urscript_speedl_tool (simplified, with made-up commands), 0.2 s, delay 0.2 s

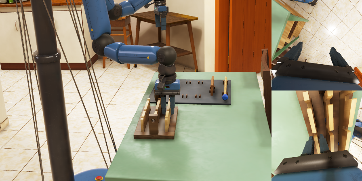R 91 649 1539, 0 100 1, -99 0 15, 22. L 117 498 2441, 0 100 0, -25 0 97, 94. Base. Camera 705, -2 34 94, 100 6 0

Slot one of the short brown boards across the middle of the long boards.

right: speedl(in_tool([-0.026, 0.006, -0.145, 0.00, 0.00, 0.00]), a=5)
right: rq_move(195)
left: speedl(in_tool([0.000, 0.000, 0.000, 0.00, 0.00, 0.00]), a=5)
left: rq_move(0)
set_base([0.000, 0.000, 0.00])
